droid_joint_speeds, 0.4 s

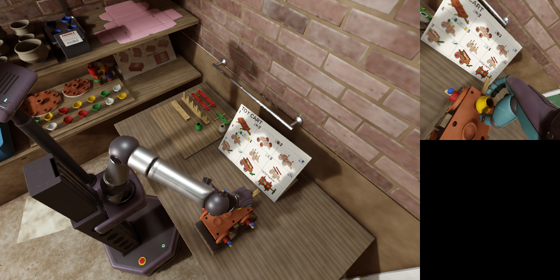R joints 46 27 -17 76 47 62 -78, 453 -412 977, 6 -4 -100, 100 1 5, 45, tips 15 17 125, 24 76 125, 6 77 125, -10 41 61, -22 40 56. Torso joints 524. Base. Camera 169 -610 1865, 34 48 -81, 81 -58 -1

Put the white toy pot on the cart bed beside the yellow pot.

[-0.03, -0.05, -0.02, -0.12, -0.07, 0.12, 0.14, 0.54, 0.000, 0.000, 0.000, 0.000, 0.000, 0.000, 0.000, 0.000, 0.000, 0.000, -0.002, 0.008, -0.001, 0.001, 0.005, 0.000, 0.000, 0.000, 0.000]
